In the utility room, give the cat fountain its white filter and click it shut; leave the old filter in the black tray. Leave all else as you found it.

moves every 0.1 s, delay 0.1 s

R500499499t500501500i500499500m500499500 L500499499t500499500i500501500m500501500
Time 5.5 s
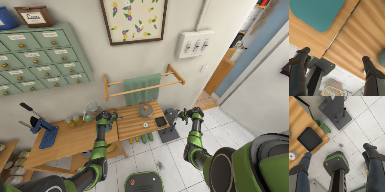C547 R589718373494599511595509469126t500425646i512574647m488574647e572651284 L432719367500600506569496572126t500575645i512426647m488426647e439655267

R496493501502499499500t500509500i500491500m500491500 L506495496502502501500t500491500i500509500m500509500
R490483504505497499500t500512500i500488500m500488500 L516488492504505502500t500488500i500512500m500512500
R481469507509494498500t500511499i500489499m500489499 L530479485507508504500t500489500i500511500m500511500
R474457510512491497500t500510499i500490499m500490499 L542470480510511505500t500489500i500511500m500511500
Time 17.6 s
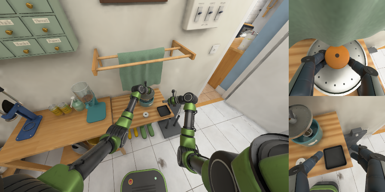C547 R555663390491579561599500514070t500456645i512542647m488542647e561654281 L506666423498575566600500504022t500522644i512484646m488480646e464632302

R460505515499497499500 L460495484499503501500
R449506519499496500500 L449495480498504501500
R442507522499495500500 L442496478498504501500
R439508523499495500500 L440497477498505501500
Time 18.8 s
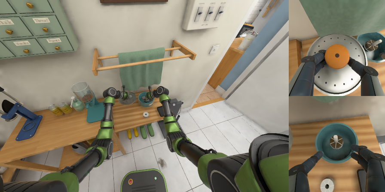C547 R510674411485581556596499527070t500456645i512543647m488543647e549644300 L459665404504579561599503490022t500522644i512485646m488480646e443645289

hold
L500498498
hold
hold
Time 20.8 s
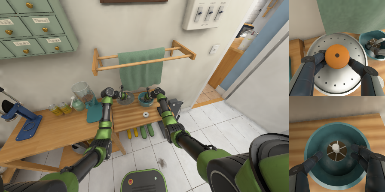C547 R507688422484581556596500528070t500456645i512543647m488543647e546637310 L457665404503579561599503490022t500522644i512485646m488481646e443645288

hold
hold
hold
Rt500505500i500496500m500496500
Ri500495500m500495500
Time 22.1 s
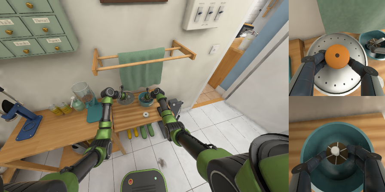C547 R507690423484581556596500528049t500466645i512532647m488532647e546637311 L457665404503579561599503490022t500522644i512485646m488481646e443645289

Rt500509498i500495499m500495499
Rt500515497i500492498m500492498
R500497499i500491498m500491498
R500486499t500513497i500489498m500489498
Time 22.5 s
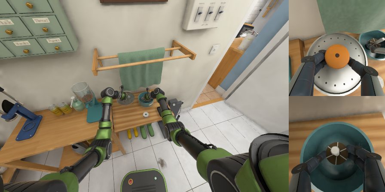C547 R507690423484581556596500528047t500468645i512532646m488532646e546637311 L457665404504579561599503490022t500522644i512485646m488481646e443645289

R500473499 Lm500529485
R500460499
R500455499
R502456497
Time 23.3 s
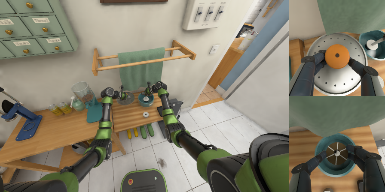C547 R511669420486581557597500524047t500468645i512532646m488531646e547638309 L457665404504579561599503490022t500522644i512485646m488481646e443645288

R554502459498517500500
R556504457498518500500
R556505457498518500500
R556508458498518500500
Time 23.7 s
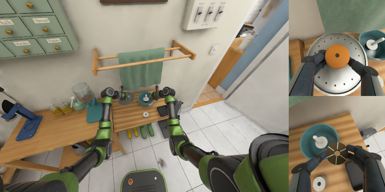C547 R529670407497582556600500504047t500468645i512532646m488531646e552648295 L457665404504579561599503490022t500522644i512485646m488481646e443645289

R553513460498519500500
R543528467498519500500
R530541476498519499500
R518545485498516499500
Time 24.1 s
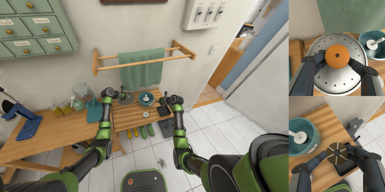C547 R547678394510584553598501480047t500468645i512532646m488531646e556655277 L457665404504579561599503490022t500522644i512485646m488481646e443645289

R509538492498511499500
R504523496499506500500
R501510498500503500500
R500502498
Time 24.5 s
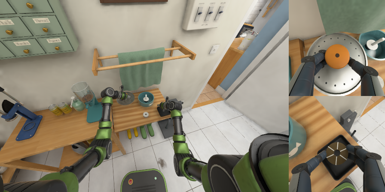C547 R550689392516585550595500470047t500468645i512532646m488531646e556656273 L457665404503579561599503490022t500522644i512485646m488481646e443645289

hold
hold
hold
R500507499
R499514500 Lt500473489i500523490m500529484
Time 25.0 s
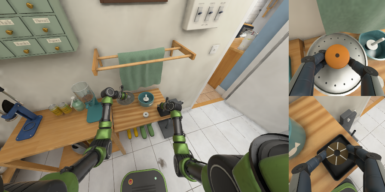C547 R550689392516585551595500470047t500468645i512532646m488531646e556656273 L457665404503579561599503490022t500522644i512485646m488481646e443645289

R499520499
R499521499
R500519499
R500515499
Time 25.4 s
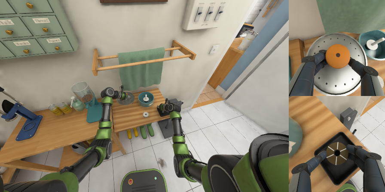C547 R549695392516585550595500470047t500468645i512532646m488531646e556657272 L457665404503579561599503490022t500523644i512485646m488481645e443645289

hold
R500503499
hold
hold
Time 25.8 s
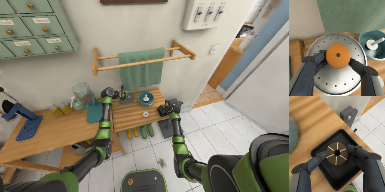C547 R549698392516585551595500470047t500468645i512531646m488531646e556657272 L457665404503579561599503490022t500523644i512485646m488482645e443645289

Rt500506499i500494499m500495499
Rt500499500i500499500m500499500
Rt500499500i500502500m500501500 Li500521490
Rt500498500i500503500m500503500
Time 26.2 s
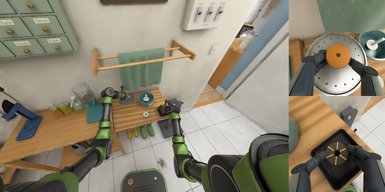C547 R549698392517585551595499470049t500466645i512532647m488532646e556657272 L457665404503579561599503490022t500523644i512485646m488482645e443645289

Rt500497500i500504500m500505500
Rt500497500i500504500
Rm500506501
R501501498m500506501
Rm500506501
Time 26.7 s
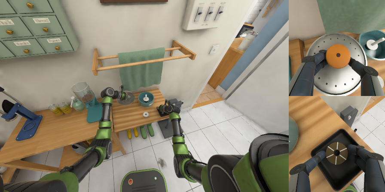C547 R549698392516585551595500470056t500463645i512537647m488534646e556657272 L457665404504579561599503490023t500523644i512485646m488482645e443645289

Rm500507501
R501494499
R500482498500499500500m500507502
R497469497500494500500m500504501
R492459494499487500500m500499500
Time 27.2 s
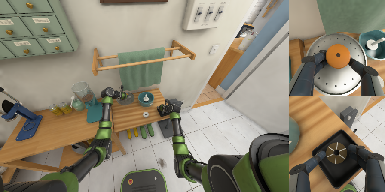C547 R549694391516585551596500472059t500463645i512537647m488541647e556657272 L457665404503579561599503490023t500523644i512485646m488482645e443645289

R483462489498481500500t500499500m500497499
R471473483497478500500
R461487478497476500500m500498500
R454497475497476500500
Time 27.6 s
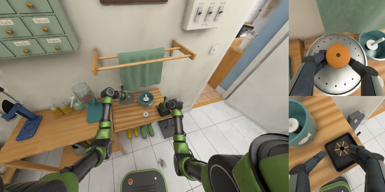C547 R542684388506586551600499491059t500462645i512537647m488538646e556656273 L457665404503579561599503490023t500523644i512485646m488482645e443645289

R451502473498476500500
R450503472498476500500
R451503472498476500500
R452503474497476500500
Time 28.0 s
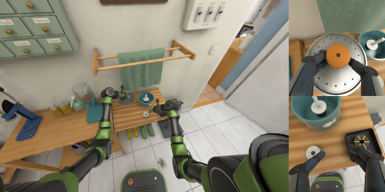C547 R524685378490587548597498523058t500462645i512537647m488538647e554657271 L457665404503579561599503490023t500523644i512485646m488482645e443645289

R457504478497479500500
R465504485498483501500
R476504491498489501500
R487502495499494501500
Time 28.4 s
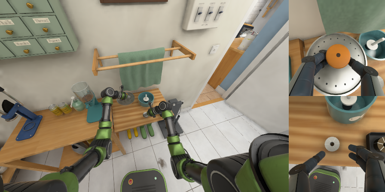C547 R512686372481588543591499541058t500462645i512537647m488538647e552656272 L457665404503579561599503490023t500523644i512485646m488482645e443645289

hold
hold
hold
R498508505t500496501i500505500m500504500
R495517511t500494501i500506500m500505500
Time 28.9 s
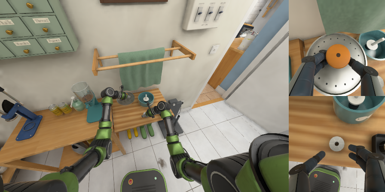C547 R509687372479588542589500545058t500462645i512537647m488538647e552656273 L457665404503579561599503490023t500523644i512485646m488482645e443645289

R492526515m500505500
R492528515t500497500
R493525512
R495518508
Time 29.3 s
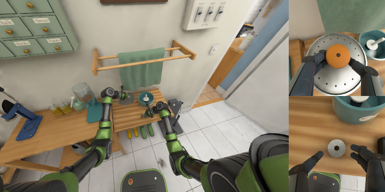C547 R507694376479588542589500545069t500456646i512542647m488542647e551655276 L457665404503579561599503490023t500523644i512485646m488482645e443645289

R497511504
hold
hold
hold
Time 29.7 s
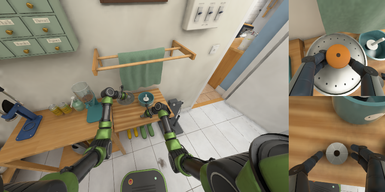C547 R506699379479588542590500545070t500456646i512542647m488543646e550655278 L457665404503579561599503490023t500523644i512485646m488482645e443645289

hold
Rt500504500i500496500m500496500
Rt500505500i500495500m500495500
Ri500495500
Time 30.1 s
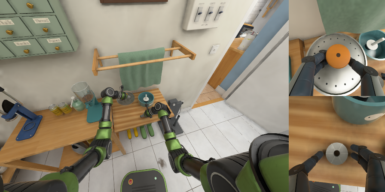C547 R506699379480588542590499544067t500458646i512541647m488542646e550655278 L457665404503579561599503490023t500523644i512485646m488482645e443645289

Rt500505500i500495500m500495500 Li500520491
Rt500505500i500495500m500495500
Rt500505500i500495500
Rt500505500i500495500m500500501
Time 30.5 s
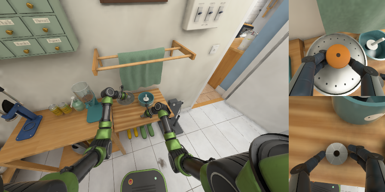C547 R506699379480588542590499545057t500464646i512535647m488540646e550655278 L457665404503579561599503490023t500523644i512485646m488481645e443645289

Rt500505500i500495500
Rt500506500i500495500
Rt500503499i500498500m500497500
Rt500506498i500494499m500493499
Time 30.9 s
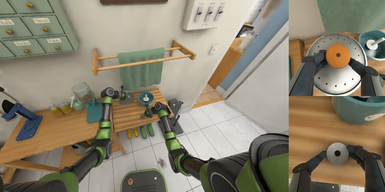C547 R506699379480588542590499545052t500468646i512533647m488541647e550655278 L457665404503579561599503490023t500523644i512485646m488481645e443645289

Rt500510497i500490498m500489499
R500498499
R500488502t500511498i500487497
R500475508500501500500i500486497m500496500
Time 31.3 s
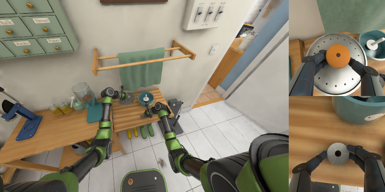C547 R506699379480588542589500545047t500469645i512533647m488534646e550655278 L457665404503579561599503490023t500523644i512485646m488481645e443645289

R500462522500503500500
R500455535500505500500
R500451545500506500500
R500450549500506500500
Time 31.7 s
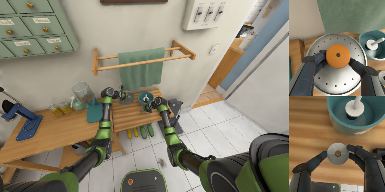C547 R506687387481588543591500541047t500469645i512533647m488534646e549653284 L457665404503579561599503490023t500523644i512485646m488481645e443645289

R501453552500507500500
R501458554500507500500
R501472557501507500500
R501485558501507500500
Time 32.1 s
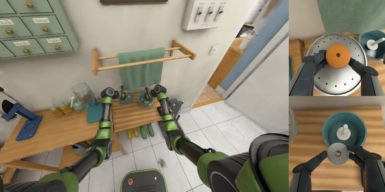C547 R506672405484589544594500534047t500469645i512533647m488534646e547644301 L457665404503579561599503490023t500523644i512485646m488481645e443645289

R501496551
R501500540501504500500
R500501523
hold
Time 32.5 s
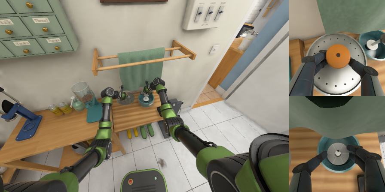C547 R506670422487589545596500528047t500469645i512533647m488534646e545632315 L457665404503579561599503490023t500523644i512485646m488481645e443645288

R500499501
hold
hold
hold
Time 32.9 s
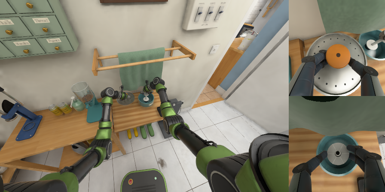C547 R506670423487588545596499528047t500469645i512533647m488534646e545630318 L457665404503579561599503490023t500523644i512485646m488481645e443645289

hold
hold
hold
hold
hold
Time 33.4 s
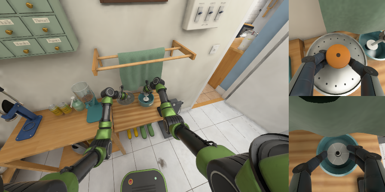C547 R506671423487588545596499528047t500469645i512533647m488534646e545630317 L457665404503579561599503490023t500523644i512485646m488481645e443645288

hold
hold
R499503499
R499507499
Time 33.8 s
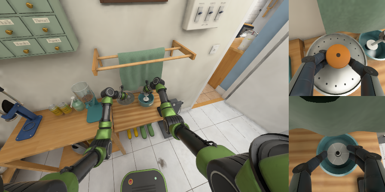C547 R506671423487588545596499528047t500469645i512533647m488534646e545630317 L457665404503579561599503490023t500523644i512485646m488481645e443645288

R499512498
R500516498
R500522498
R500528499
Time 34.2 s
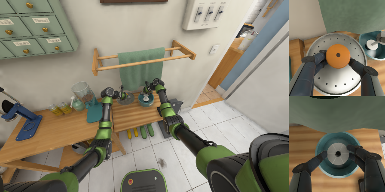C547 R506674423487588545596499528047t500469645i512533647m488534646e544630317 L457665404503579561599503490023t500523644i512485646m488481645e443645288

R500531499
R500531499
R500525498
R500519498
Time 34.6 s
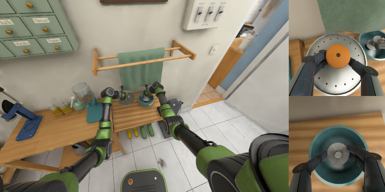C547 R506686423487588545596499528047t500469645i512533647m488534646e544630317 L457665404503579561599503490023t500523644i512485646m488481645e443645289

R500510498
hold
hold
hold
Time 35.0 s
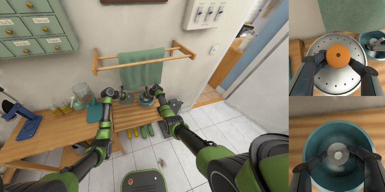C547 R506689423487588546596499528047t500469645i512533647m488534646e544630318 L457665404503579561599503490023t500523644i512485646m488481645e443645289

Rt500507499i500489498m500497500
Rt500502500i500496500m500499500
Rt500499500i500501500m500501500
Rt500498500i500502500m500502500
Rt500497500i500503500m500504500
Rt500496500i500504500m500505500
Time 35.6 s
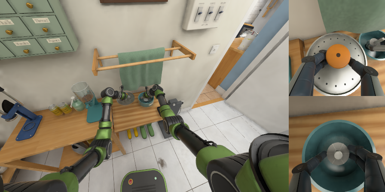C547 R506690423487588545596499528052t500467645i512535647m488536646e544630318 L457665404503579561599503490023t500523644i512485646m488481645e443645289

Rt500491500i500507500m500506500
Ri500505500m500503500
hold
hold
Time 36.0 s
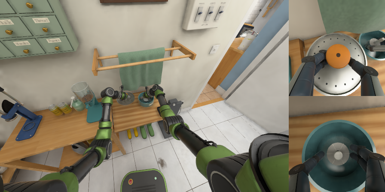C547 R506690423487588545596499528065t500458645i512541647m488541646e544630318 L457665404503579561599503490023t500523644i512485646m488481645e443645289

R501497498
R502488493
R504475487 L502499499
R506460479501502500500 L512499503501499500500
R511450475503503501500 L524499507501498499500
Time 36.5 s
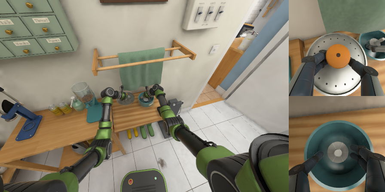C547 R507685421487588545596500528066t500458645i512541647m488541646e545634313 L458665404503579561599503490023t500523644i512485646m488481645e443645288

R524451480505504501500 L539499513501497499500
R540458490506505501500 L550500518501496499500
R554471504506505501500 L558501521501495499500
R563482515505505501500 L561502522501495499500
